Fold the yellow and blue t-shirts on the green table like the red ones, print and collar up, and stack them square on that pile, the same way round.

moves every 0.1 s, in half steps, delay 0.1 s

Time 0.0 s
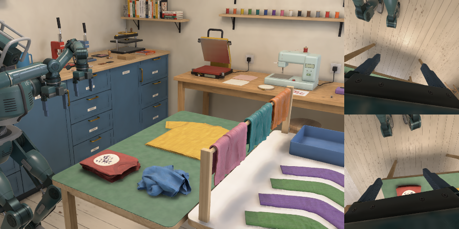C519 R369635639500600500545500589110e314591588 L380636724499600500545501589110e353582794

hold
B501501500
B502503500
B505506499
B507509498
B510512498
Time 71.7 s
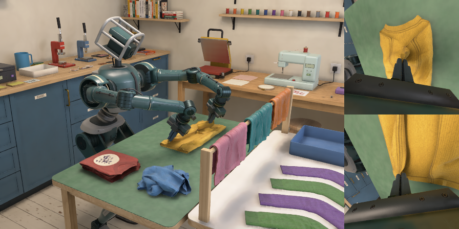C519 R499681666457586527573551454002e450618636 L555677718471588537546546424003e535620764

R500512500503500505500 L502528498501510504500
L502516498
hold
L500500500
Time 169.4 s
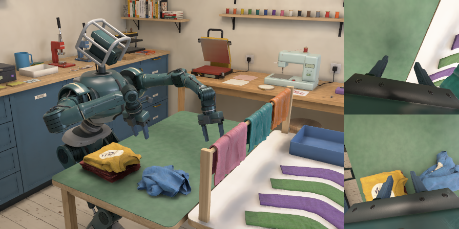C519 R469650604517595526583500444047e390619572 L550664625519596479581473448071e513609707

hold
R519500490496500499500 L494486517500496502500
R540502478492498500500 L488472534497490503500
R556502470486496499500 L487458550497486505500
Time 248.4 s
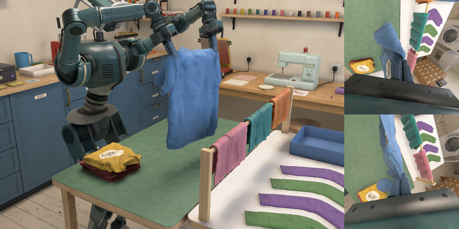C519 R504567610544589488564460434002e407528601 L549567651512590457561459432003e513543739

R466506523497516503500 L496506489503528497500
R466506525497516503500 L495508487503528495500
R465508527498518502500 L495506487503528495500
R465510527498518502500 L495508487503530495500
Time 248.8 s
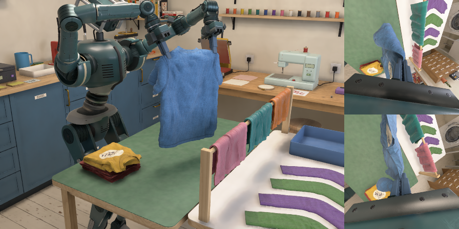C519 R497568616541589481556460428002e402524603 L548568648506590457544459420003e514545736

R463508527500518502500 L493510486505532495500
R463508528499518504500e490492508 L493510486505530495500
R463510528499520504500e492492506 L491508484503532495500
R464510531497522503500e496494507 L489510483501534494500
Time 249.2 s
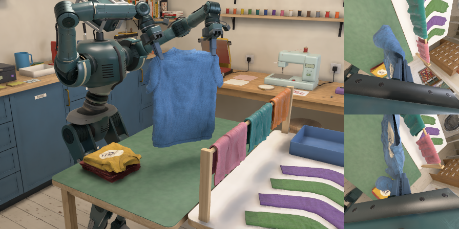C519 R489570621536590475546460421002e399522605 L547570645499591459523461411003e514547730

R463510535500522502500e498494508 L486512480501534494500
R463512537499522504500e499492512 L484510480502534492500
R463512537499522504500 L479510477502536492500
R464512539499522504500e504488519 L475514476502536492500
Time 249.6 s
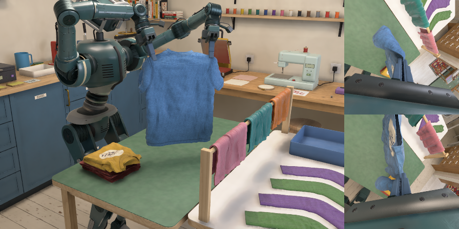C519 R481573629530590469534460415002e399520608 L543572641493592461498461408003e514549724

R466512543502522502500e509494512 L473514475500536492500
R468514542501522504500e513494515 L471514475500534492500
R470516540499522504500e517494516 L467514472502534492500
R473514539499522504500e521498515 L469514474502534492500
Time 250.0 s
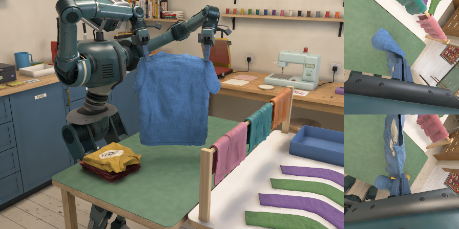C519 R474575638523591465521460411002e402518612 L537576636488593464472462412003e512550719

R475514537500522502500e518496519 L469514474502534492500
R480514534500520502500e515490526 L471514475502534492500
R483514531502520502500 L472514477500532492500
R486514527502518502500 L474514478499530494500
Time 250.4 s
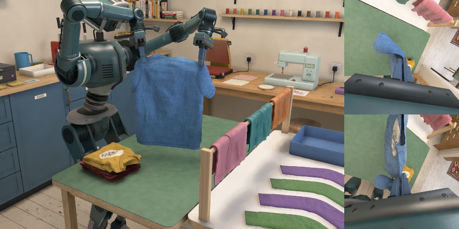C519 R470578645516591462508460409002e405517617 L530578630485594468449465421003e510552713

R488516524499516504500 L476516480497526493500
R489516522500516502500 L476516480497524493500e494502488
R491514521500516502500 L477514483497522495500e494500488
R492514519500516502500e520502513 L477512483497520495500
